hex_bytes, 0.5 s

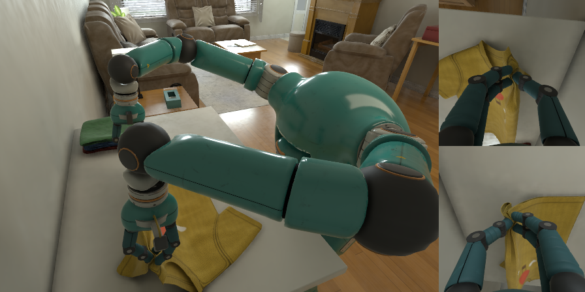R -263 436 638, -9 100 -3, 92 10 38, 0, tips 0 -7 145, 12 7 146, -12 7 146. L -124 436 287, -9 100 -4, -93 -10 -36, 0, tips 0 9 146, 12 -7 147, -12 -5 146. Base. Camera 555, 0 56 83, 100 0 0

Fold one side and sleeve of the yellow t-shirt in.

8057A47098A47FE7FFFFF80080080080080080080080080080185A70C75D8037ECFFF800800800800800800800800800800800800
